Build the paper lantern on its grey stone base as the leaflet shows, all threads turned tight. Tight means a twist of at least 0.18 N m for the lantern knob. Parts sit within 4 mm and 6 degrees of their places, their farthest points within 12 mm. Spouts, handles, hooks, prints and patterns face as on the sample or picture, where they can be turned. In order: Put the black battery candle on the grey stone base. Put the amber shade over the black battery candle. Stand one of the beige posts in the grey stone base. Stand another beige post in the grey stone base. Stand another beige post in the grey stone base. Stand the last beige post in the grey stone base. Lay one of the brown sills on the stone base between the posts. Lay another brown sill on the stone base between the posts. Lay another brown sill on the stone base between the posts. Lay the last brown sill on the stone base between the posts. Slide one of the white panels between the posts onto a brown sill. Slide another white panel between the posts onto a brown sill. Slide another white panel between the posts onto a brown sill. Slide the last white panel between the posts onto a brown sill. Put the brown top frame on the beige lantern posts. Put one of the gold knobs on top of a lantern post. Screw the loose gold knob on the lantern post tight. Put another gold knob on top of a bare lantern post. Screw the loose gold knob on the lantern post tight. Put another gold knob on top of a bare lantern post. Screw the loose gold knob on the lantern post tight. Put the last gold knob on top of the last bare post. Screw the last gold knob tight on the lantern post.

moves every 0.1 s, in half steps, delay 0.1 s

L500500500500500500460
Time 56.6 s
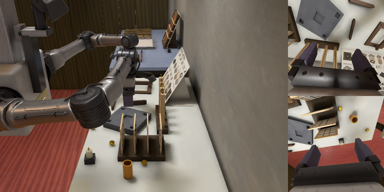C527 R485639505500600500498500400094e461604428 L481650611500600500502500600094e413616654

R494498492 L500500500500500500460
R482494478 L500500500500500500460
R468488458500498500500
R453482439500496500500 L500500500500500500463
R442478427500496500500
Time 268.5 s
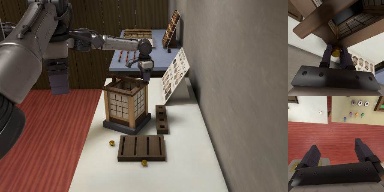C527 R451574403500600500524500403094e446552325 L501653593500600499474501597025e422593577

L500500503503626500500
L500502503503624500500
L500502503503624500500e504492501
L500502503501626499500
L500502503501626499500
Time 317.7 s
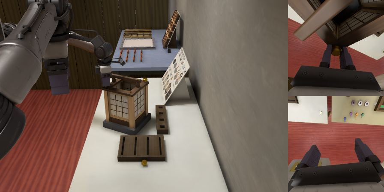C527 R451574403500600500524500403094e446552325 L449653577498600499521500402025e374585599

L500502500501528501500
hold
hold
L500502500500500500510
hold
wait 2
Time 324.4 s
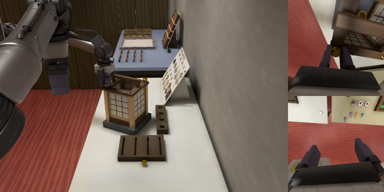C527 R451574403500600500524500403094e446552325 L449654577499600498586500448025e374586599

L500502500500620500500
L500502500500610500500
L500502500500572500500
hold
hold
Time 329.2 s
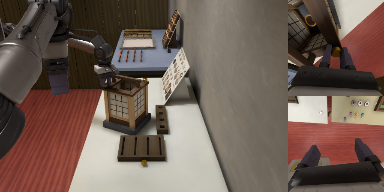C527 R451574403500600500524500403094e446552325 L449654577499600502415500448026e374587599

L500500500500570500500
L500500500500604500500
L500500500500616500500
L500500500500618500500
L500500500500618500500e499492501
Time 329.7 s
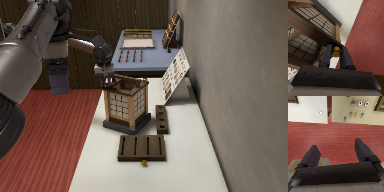C527 R451574403500600500524500403094e446552325 L449654577500600502400500508025e373587599

L500500500500618500500
L500500500499618501500
L500500500499618501500
L500500500499618501500
L500500500500618500500
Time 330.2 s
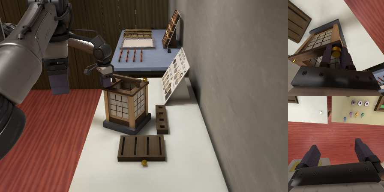C527 R451574403500600500524500403094e446552325 L449654577502600501457500590025e373586599

L500500500500618500500
L500500500499618501500e501492501
L500500500499618501500
L499500499500618500500
L499500499500620500500
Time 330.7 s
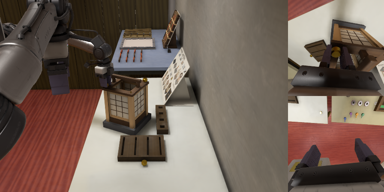C527 R451574403500600500524500403094e446552325 L449654577502600499557500582025e373585599

L499500499501620501500
L500500500501618501500
L500500500501618501500
L499500501500618500500
L499500501500618500500
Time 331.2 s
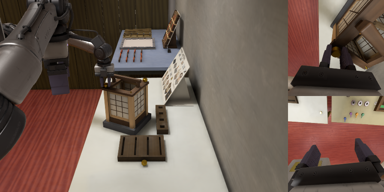C527 R451574403500600500524500403094e446552325 L449654577500600498600500491025e374586599

L499500501501618501500
L500500500501618501500e508496500
L500500500501618501500
L499500501500594500500
L499500501500550500500
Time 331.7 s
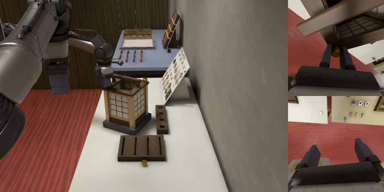C527 R451574403500600500524500403094e446552325 L449654577498600499541500409025e375585599

hold
hold
hold
L500500500501500501510
hold
hold
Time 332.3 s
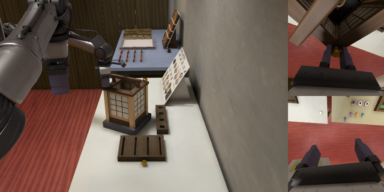C527 R451574403500600500524500403094e446552325 L449654577498600499520500402025e375585599

hold
hold
hold
L500500500500474500500
L500500500500430500500
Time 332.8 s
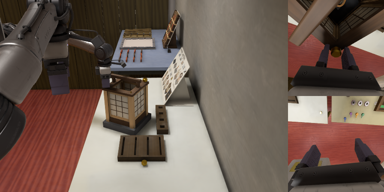C527 R451574403500600500524500403094e446552325 L449654577498600500522500402035e375585599

L500500500500396500500
L500500500500382500500
L500500500500380500500
L501500499500380500500
L501500499501382499500
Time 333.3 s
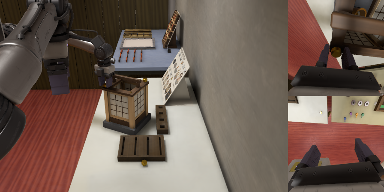C527 R451574403500600500524500403094e446552325 L449654577499600498592500460035e374586599

L500500500500382500500e500496500
L500500500500380500500
L501500501500380500500
L500502500500382500500
L500500500500382500500
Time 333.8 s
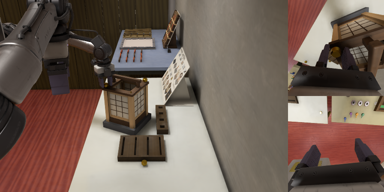C527 R451574403500600500524500403094e446552325 L449654577501600498580500560035e373586599

L500498500500380500500
L500500500500380500500
L500500500500382500500e506496500
L500500500500382500500
L500498503500380500500
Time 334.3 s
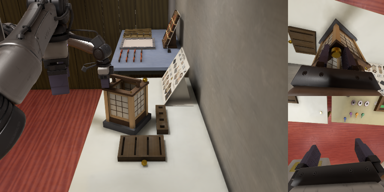C527 R451574403500600500524500403094e446552325 L449654577502600500487500599035e373586599

L499500501500380500500
L500500500500382500500
L500500500500382500500
L500502500500380500500
L500500500500380500500
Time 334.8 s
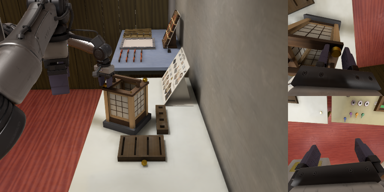C527 R451574403500600500524500403094e446552325 L449654577501600502407500537035e373586599

L500500500500382500500
L500500500500382500500
L500500500500406500500
L499500499500450500500e501492501
hold
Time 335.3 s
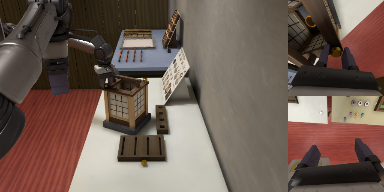C527 R451574403500600500524500403094e446552325 L449654577498600502416500446035e374588599

hold
hold
L500500500500502500480
hold
hold
hold
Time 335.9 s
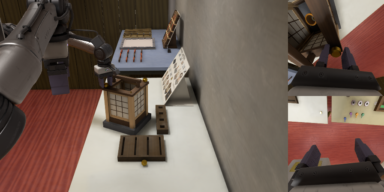C527 R451574403500600500524500403094e446552325 L449654577499600502416500445035e374587599

hold
hold
L500500500500524500500
L500502500500570500500
L500502500500604500500
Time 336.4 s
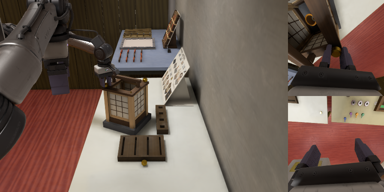C527 R451574403500600500524500403094e446552325 L449654577499600502413500450026e374587599

L500502500500616500500
L500502500500618500500
L501502499500618500500
L501502499500618500500
L500502500500618500500
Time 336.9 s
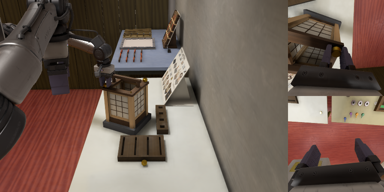C527 R451574403500600500524500403094e446552325 L449654577501600502411500545026e373587599

L500502500500618500500
L500502500500618500500
L499502499499618501500
L499502499499618501500e501492501
L499502499500618500500
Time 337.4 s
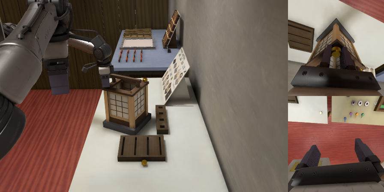C527 R451574403500600500524500403094e446552325 L449654577502600500495500600026e373586599

L499502499500618500500
L499502499500618500500
L500502500500620500500
L500502500501620501500
L500502500501618501500
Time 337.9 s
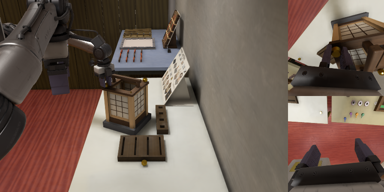C527 R451574403500600500524500403094e446552325 L449654577502600498584500554026e373585599

L499502501500618500500
L499502501500618500500
L499502501500618500500
L500502500501618501500e508496500
L500502500501618501500
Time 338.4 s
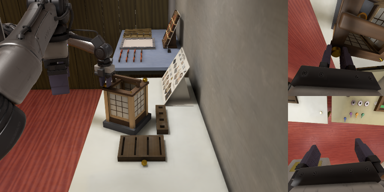C527 R451574403500600500524500403094e446552325 L449654577499600498589500454026e374586599

L500502500500618500500
L499502501500592500500
L500502500501548499500
hold
L500502500500502500500
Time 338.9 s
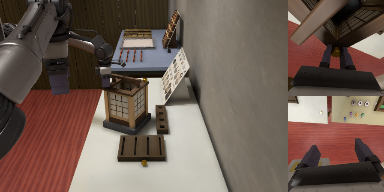C527 R451574403500600500524500403094e446552325 L449654577498600499525500403026e375585599

hold
hold
hold
L500502500501500499510
hold
hold
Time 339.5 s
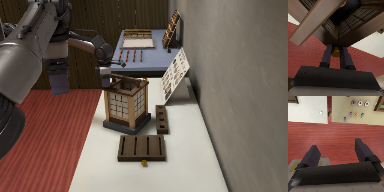C527 R451574403500600500524500403094e446552325 L449654577498600499523500403026e375585599

L500502500501498501500
hold
hold
L500498500500474500500
L500500500500430500500
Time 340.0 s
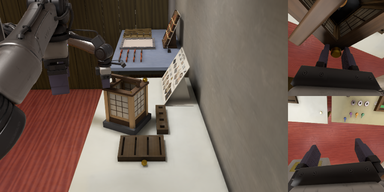C527 R451574403500600500524500403094e446552325 L449654577498600500525500403036e375586599

L500500500500396500500
L500500500500382500500
L500500500501380499500
L501500499501380499500
L501500499500382500500e499492501
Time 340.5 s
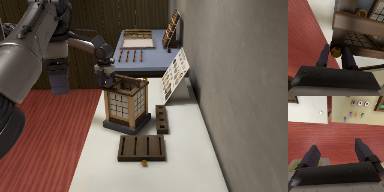C527 R451574403500600500524500403094e446552325 L449654577499600498593500463036e374586599

L501500501500382500500
L501498501500380500500
L500500500500380500500
L500500500500382500500
L500500500500382500500
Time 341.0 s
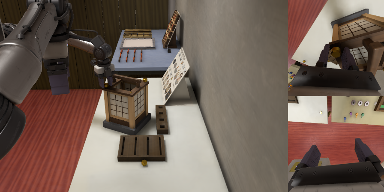C527 R451574403500600500524500403094e446552325 L449654577501600498577500563036e373585599

L500500500500382500500
L500500500500380500500
L500500500500380500500
L500500500500382500500
L499500501500382500500
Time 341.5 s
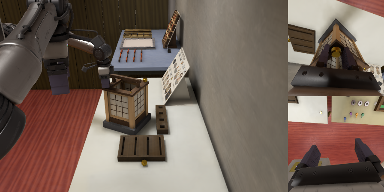C527 R451574403500600500524500403094e446552325 L449654577502600500483500599036e373586599

L500500500500382500500
L500500500500380500500e503500500
L500502500500380500500
L500500500500380500500
L500500500500382500500
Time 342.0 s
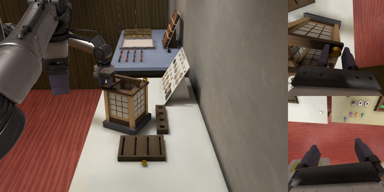C527 R451574403500600500524500403094e446552325 L449654577501600502406500533036e373587599

L500500500500382500500
L500500500500382500500e503498500
L500500500500406500500
L500500500500450500500
hold
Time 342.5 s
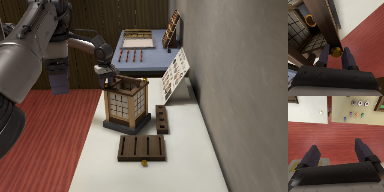C527 R451574403500600500524500403094e446552325 L449654577499600501417500444036e374587599

hold
hold
L500500500501502499479
hold
L500500500500500500500
hold
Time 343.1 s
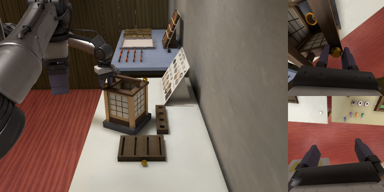C527 R451574403500600500524500403094e446552325 L449654577499600502418500442030e374587599

hold
hold
L500500500500526500500
L500500500500570500500
L500500500500604500500
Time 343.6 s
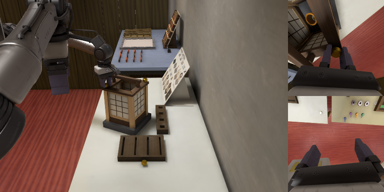C527 R451574403500600500524500403094e446552325 L449654577499600502415500447025e374587599

L500500500500616500500
L500500500500618500500
L500500500500618500500
L500500500500602500500
L500500500500572500500
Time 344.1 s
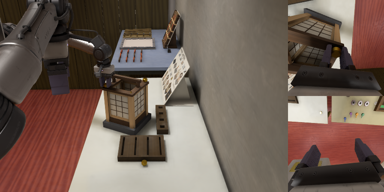C527 R451574403500600500524500403094e446552325 L449654577501600502409501542025e373587599

L500500500501548501500
L500500500501540501500
L500500500500538500500
L500500500500538500500
L500500500500556500500e501492501
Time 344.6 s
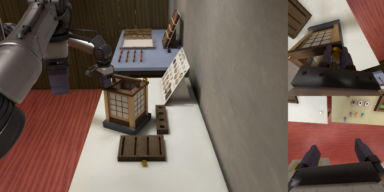C527 R451574403500600500524500403094e446552325 L449654577502600501440500580025e373587599

L500500500500586500500
L500500500500608500500
L500500500500616500500
L500500500500618500500
L500502500500618500500
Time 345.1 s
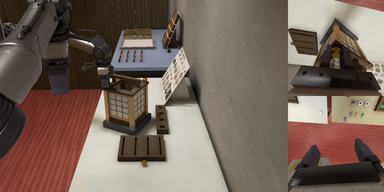C527 R451574403500600500524500403094e446552325 L449654577502600499512500599025e373586599

L500504500500618500500
L500506500500618500500
L499510499501618499500
L499512499501618499500e506498500
L499514499500618500500e508498500
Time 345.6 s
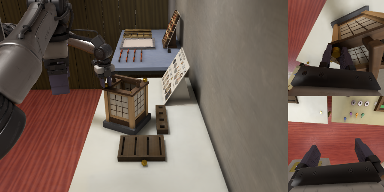C527 R451574403500600500524500403094e446552325 L449655577501600498592500539025e373586599

L499516499500620500500
L499516499501602499500
L497516497501572499500
L497516497501550499500
L499516499500540500500
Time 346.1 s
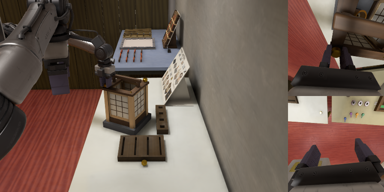C527 R451574403500600500524500403094e446552325 L449655577499600498587500451025e375586599

L499516499500538500500
L497516497500538500500
L497516497500556500500
L497516497500586500500
L499512499500584500500
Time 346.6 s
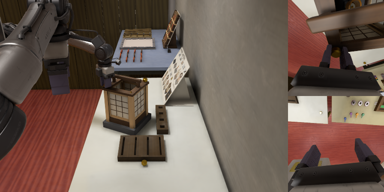C527 R451574403500600500524500403094e446552325 L449655577498600499561500421025e375586599

L499504499500548500500
L499500499
L499500499
hold
hold
L499500499500500500510
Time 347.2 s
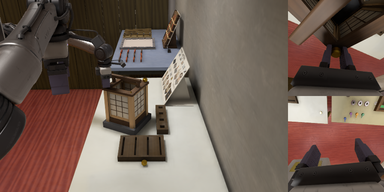C527 R451574403500600500524500403094e446552325 L449655577498600500527500404025e375586599

hold
L500500500
hold
hold
hold
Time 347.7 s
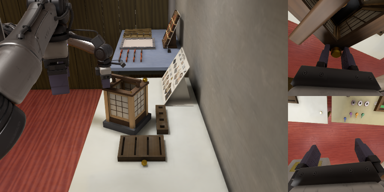C527 R451574403500600500524500403094e446552325 L449655577498600500527500404035e374586599

L500500500500474500500
L500500500500430500500
L500500500500396500500
L500500500500382500500e503496500
L500500500500380500500
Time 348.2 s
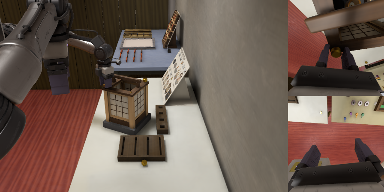C527 R451574403500600500524500403094e446552325 L449655577499600499572500430035e374586599

L500500500500382500500
L500502500500382500500
L501500499500380500500
L500500500500380500500
L500500500500382500500
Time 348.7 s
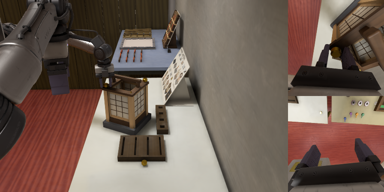C527 R451574403500600500524500403094e446552325 L449654577501600498596500529035e374586599

L500500500500382500500
L500500500500382500500
L500500500500380500500e499494501
L500500500500380500500
L501500501500380500500
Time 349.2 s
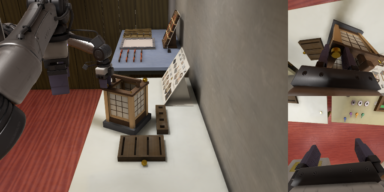C527 R451574403500600500524500403094e446552325 L449655577502600500522500598035e373586599

L500502500500382500500
L500500500500382500500
L500500500500380500500
L499500501500380500500
L500500500500382500500
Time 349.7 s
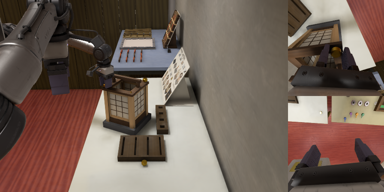C527 R451574403500600500524500403094e446552325 L449655577501600502425500566035e373586599

L500500500500382500500
L500500500500382500500
L499500499500380500500e506496500
L500500500501380499500
L501500501501406499500
